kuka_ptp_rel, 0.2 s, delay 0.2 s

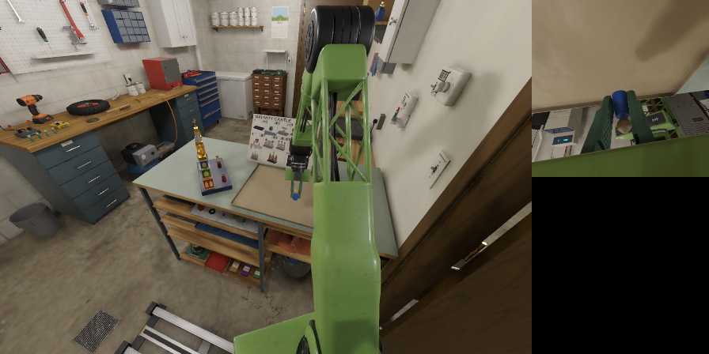R joints 14 36 118 5 54 5, 616 -121 62, -45 18 -88, -38 -92 1, 23. Torso joints 637. Base. Head -14 38. Camera 24 173 691, 76 -20 -61, -25 -97 0

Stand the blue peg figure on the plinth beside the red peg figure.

PTP_REL {A1 -2.16, A2 1.02, A3 -3.72, A4 3.55, A5 1.80, A6 5.40}
GRIP(0.0)
